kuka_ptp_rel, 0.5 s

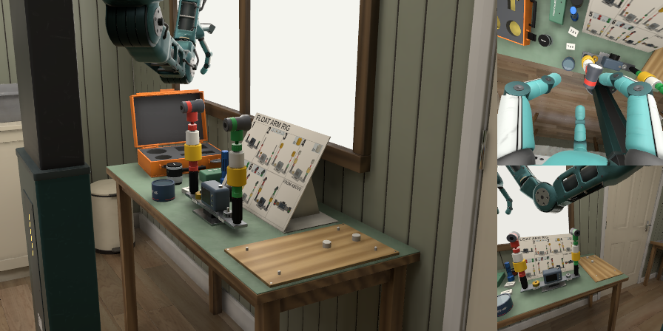R joints -52 62 85 15 -108 167, 401 454 419, 0 -1 -100, -26 -97 1, 69, tips 0 -43 152, 37 21 152, -37 22 152. Torso joints 697. Base. Camera -346 -1297 635, 46 85 -27, 88 -48 0

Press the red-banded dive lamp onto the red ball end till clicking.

END
